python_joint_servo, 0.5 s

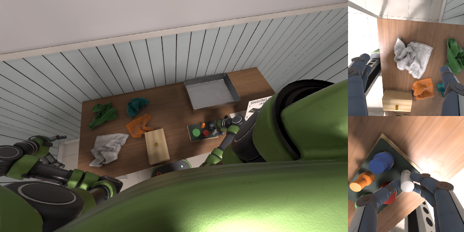R joints 57 -19 111 40 -96 85, 275 -392 75, 0 0 -100, -76 -64 0, 15, tips 0 -16 145, 12 15 147, -12 16 147. L joints 51 4 126 33 -103 139, 369 489 289, 0 0 -100, 100 -8 0, 126, tips 0 75 145, 12 -74 147, -12 -74 147. Torso joints 801. Base. Camera 90 -18 935, 41 -13 -90, -31 -95 0
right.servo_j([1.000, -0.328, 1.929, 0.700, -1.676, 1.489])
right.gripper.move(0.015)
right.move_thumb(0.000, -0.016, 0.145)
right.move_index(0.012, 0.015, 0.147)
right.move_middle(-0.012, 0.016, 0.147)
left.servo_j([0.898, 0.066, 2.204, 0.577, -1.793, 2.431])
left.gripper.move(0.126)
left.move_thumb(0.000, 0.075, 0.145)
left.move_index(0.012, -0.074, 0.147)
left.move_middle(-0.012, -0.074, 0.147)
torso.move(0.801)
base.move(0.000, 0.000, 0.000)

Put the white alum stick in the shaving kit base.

right.servo_j([1.003, -0.325, 1.888, 0.698, -1.649, 1.462])
right.gripper.move(0.001)
right.move_thumb(0.000, -0.008, 0.143)
right.move_index(0.012, 0.006, 0.144)
right.move_middle(-0.012, 0.007, 0.144)
